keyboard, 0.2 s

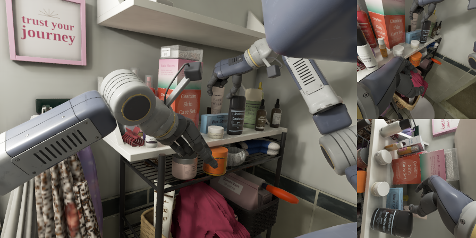R 135 43 697, -7 78 62, -99 -12 4, 25, tips 15 19 124, 15 75 125, 6 44 74, -10 40 66, -21 39 60. L 78 164 452, 70 71 6, 3 5 -100, 28, tips 15 -17 124, 15 -77 125, 6 -43 74, -10 -40 66, -21 -39 60. Camera 1681, 1 19 98, 100 -6 0

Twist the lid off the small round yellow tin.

R> a6 w19 q2 j2 L> x1
